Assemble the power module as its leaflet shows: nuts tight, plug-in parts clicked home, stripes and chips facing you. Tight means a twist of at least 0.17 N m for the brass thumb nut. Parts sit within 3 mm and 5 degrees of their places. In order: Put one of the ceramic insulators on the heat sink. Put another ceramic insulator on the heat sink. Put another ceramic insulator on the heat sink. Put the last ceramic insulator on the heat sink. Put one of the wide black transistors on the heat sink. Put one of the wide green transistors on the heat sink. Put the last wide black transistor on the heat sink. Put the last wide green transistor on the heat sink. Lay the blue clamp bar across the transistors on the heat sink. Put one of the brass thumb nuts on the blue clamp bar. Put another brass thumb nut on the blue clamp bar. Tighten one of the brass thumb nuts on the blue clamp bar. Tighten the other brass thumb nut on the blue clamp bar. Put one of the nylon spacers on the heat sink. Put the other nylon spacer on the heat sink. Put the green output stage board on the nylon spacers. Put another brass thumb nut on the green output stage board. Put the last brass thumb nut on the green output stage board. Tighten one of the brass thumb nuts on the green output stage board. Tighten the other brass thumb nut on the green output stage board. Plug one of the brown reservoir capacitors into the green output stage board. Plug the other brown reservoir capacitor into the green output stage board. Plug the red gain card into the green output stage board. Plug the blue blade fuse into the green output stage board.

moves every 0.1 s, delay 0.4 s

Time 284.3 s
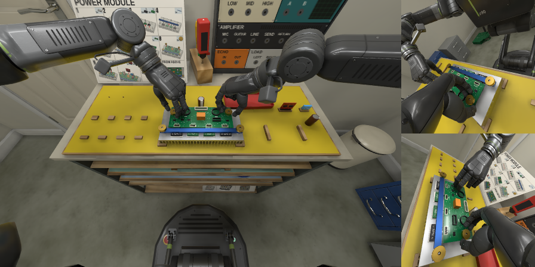C558 R525583326501600500412501548028t515525624i524568625m506569626r490541565l479539559e613522277 L478583327500600500412500547029t515475624i524431625m507431625r490459563l478460558e403528291 E500545

R499499499500458500500 L500498498500459499500e504460480
R500499500500467500500 L500498499500467500500
R500499500501474500500 L501498499501474500500
R500500499501478500500 L502500499500477500500
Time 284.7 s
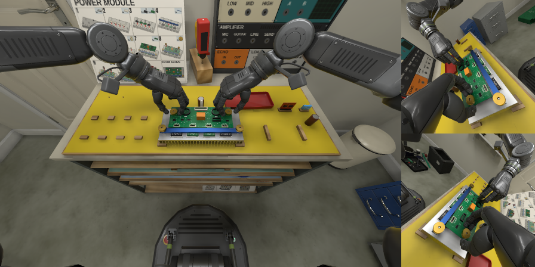C558 R525583326501600500401500485028t515525624i524568625m506569626r490541566l479539559e611540285 L478583326500600500401500484029t515475624i524431625m507431625r490459566l479461559e394520281 E500545

R500500499500478500500 L501499499500478500500
R500499500500478500500e480497511 L500498499500478500500e533466490
R500499500500477499500e480492510 L500498499500477500500e523480494
R500498499500476499500 L500499499500475500500e512494501
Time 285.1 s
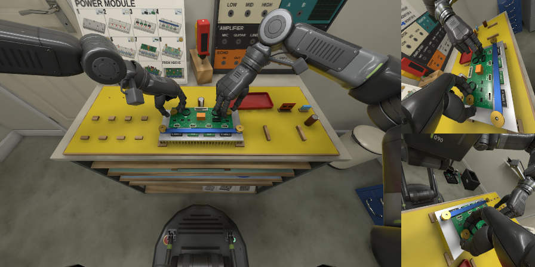C558 R525583327500600500418500442028t515525624i524568625m506569626r490541566l479539559e601544293 L478584327501600501418501443028t515475624i524431625m507431625r490459566l478461560e398504274 E500545

R499499499500476500500 L500499499500475500500e503504506
R499499500500475500500 L501499500500474500500e498510511
R500500500501471499500e475496509 L501500499500471500500e498516517
R500499499501461499500e469480508 L501499500500460500500e504521525
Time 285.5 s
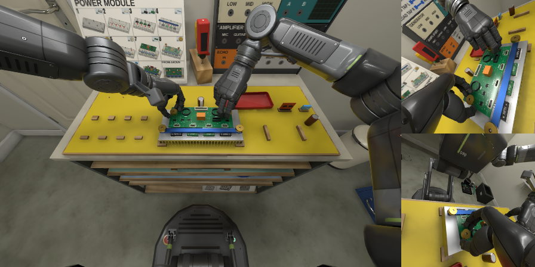C558 R525583327500600500438500421028t515525624i524568625m506569626r490541566l479539559e593543297 L478583327500600500437500422028t515475624i524431625m507431625r490459566l478461560e410490270 E500545

R499499499500450500500e462464506 L500499499500449500500e519519530
R499498499500445500500e461457501 L500499499500445500500
R500498499500448500500e467464498 L501499499500448500500
R501498498500468500500 L502498498500468501500
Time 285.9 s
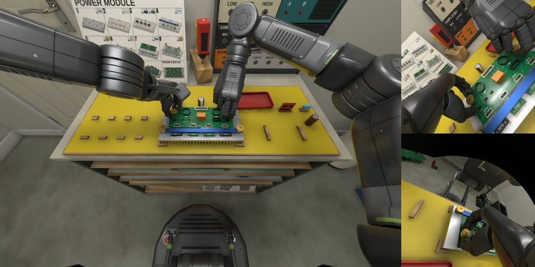C558 R525583327500600500479500402028t515525624i524568625m506569626r490541566l479539559e584542301 L479583327500600500478500402028t515475624i524431625m507431625r490459566l478461560e410494273 E500545

L502499498500488501500
R500499500 L500499500
hold
hold
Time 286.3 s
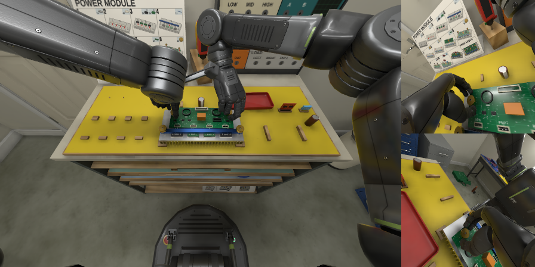C558 R525583327500600500549500413028t515525624i524568625m506569626r490541566l479539559e570526302 L479583327500600501549500413029t515475624i524431625m507431625r490459566l478461560e423497283 E500545

Rm500499500
Rt500505500i500496500m500494499 L501499499500501500500t500495500i500505500m500505500
R500499499500502500500 L501499499500502500500
Ri500496500m500495500 L500500499500502500500i500505500m500505500
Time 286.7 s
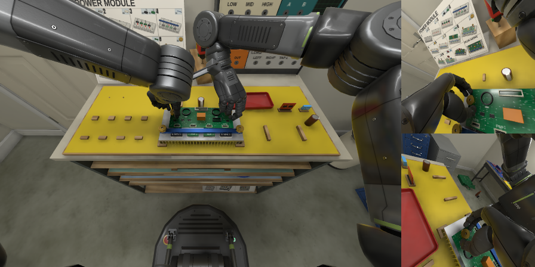C558 R525583327500600500553500415028t515525624i524568625m506569626r490541566l479539559e569525302 L479583327500600501553501415029t515475624i524431625m507431625r490459566l478461560e427496284 E500545

R500499499500506500500t500499500i500496500m500496500 L500499499500506500500t500501500i500505500m500505500
R501499498501525500500i500496500m500501500e508501500 L499499499500525500500i500505500m499500500
R501500499501545500500i500495500m500501500 L500499499500545500500t500498499i499501499m500501499
R500499499500555500500t501504499i499500499m500498499e529502494 L500500498500554500500t500493499i499502499m500503499r500500499l500500499e440527490
R500499499500555500500t501509498i499498499m500495499r500500498l500500499 L500499498500555500500t501489497i499504498m500505498r500500497l501500497
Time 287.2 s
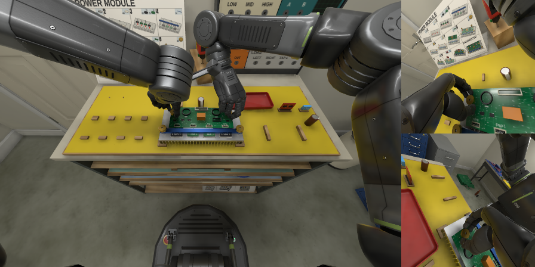C558 R525583327500600500551500414021t515528624i524565625m506564625r490541566l479539559e569526302 L479583327500600500551500414021t515471624i524436625m507435625r490459566l478461560e426496284 E500545

R500499499500548501500t501511497i499497498m500494498r500500497l500500497e535498488 L499499498500549499500t501489498i499505499m500506498
R501499498500542501500t500507498i499496499e535503488 L499499499501542499500t500490497m499506497r500500497
R501498498500538501500r500500497l501500497 L499499499501538499500t499491498i499506499r500500497l501500498
R500499499500536500500m500496499r500500497 L500499499500537499500i499506498l500500498e480527499
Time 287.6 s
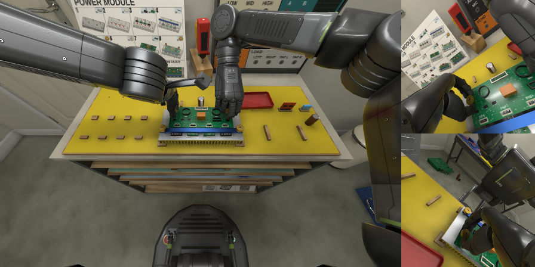C558 R525583326501600501499501400020t515528624i524561625m506564625r490541566l479539559e576526300 L479583327499600500500500400019t515471624i524437625m506436625r490459566l478461559e410501281 E500545

R500498499500535500500t502508498l501501498 L500499500500536499500t498491498r500500497l500500498e480540505
R500498499500535500500t502509498i499496499m500495498r500500497l500500498 L499499500500535499500t498493498i499504499m501505499l500500498e484549510
R501499499500537501500t501507498i500497499m500496498l500500498 L499499500500538500500t498494498i500502499r500499497l500499498e491554514
R501499499501541501500r500500497l500500498 L499499500500542500500t498492498i500503499l500499498e500550517
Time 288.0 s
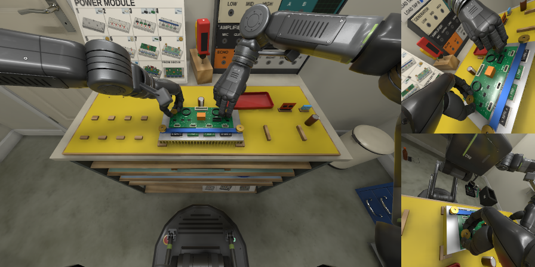C558 R525583326500600500439501421018t514529624i524562625m506562625r490541563l479539556e591526295 L479583326500600501440500420017t517469624i524438625m506437625r490460562l479460556e395510276 E500545

R501499499501545500500l500501498 L499500500500546500500i499505499m500506498r500499498l500499498
R500499498500547500500t502508498i499496499m500494498r499501498 L499500499500548500500t498490497m499507497r500499498
R500499498500547500500t502509498l500501499e500459475 L500499499500548500500t498491497l500499499
R500499498500541500500t502510498i499495499l500501499 L500500500500541500500i499505498r499499499l500499499
